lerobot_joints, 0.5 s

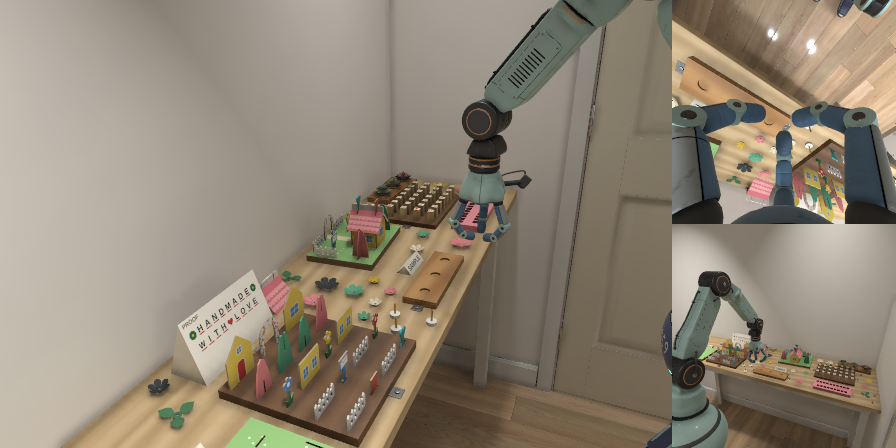R joints 22 22 113 3 38 -108, 405 -165 151, 0 -1 -100, 10 99 -1, 27, tips 0 -29 133, 15 9 133, -15 9 133. Torso joints 291. Base. Camera 418 851 616, 26 -88 -39, -96 -26 -5
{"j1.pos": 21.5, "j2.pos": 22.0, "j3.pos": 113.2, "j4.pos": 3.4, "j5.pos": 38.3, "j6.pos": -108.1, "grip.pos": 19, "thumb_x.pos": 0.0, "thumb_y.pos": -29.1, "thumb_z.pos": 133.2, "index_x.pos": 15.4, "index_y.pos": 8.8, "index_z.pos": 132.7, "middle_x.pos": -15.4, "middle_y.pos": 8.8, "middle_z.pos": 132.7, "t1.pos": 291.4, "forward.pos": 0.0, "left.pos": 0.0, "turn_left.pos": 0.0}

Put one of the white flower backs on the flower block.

{"j1.pos": 10.8, "j2.pos": 32.7, "j3.pos": 103.8, "j4.pos": 1.9, "j5.pos": 36.6, "j6.pos": -94.6, "grip.pos": 11, "thumb_x.pos": 0.0, "thumb_y.pos": -17.6, "thumb_z.pos": 132.8, "index_x.pos": 12.7, "index_y.pos": 7.5, "index_z.pos": 132.7, "middle_x.pos": -12.7, "middle_y.pos": 7.4, "middle_z.pos": 132.7, "t1.pos": 291.4, "forward.pos": 0.0, "left.pos": 0.0, "turn_left.pos": 0.0}
